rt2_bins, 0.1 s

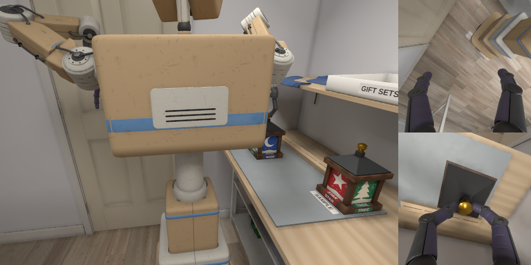R 379 -461 243, 1 -1 -100, 97 24 0, 22, tips 0 -19 146, 0 20 146. L 274 332 338, -1 0 -100, -72 -70 1, 126, tips 0 75 146, 0 -74 147. Base. Camera -604 41 543, 93 -12 -36, -13 -99 -1

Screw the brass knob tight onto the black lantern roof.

0 127 128 128 128 128 131 238 128 120 131 128 141 134 128 128 128 128 128 128 0 128 128 128 128 128 128 128 128 128
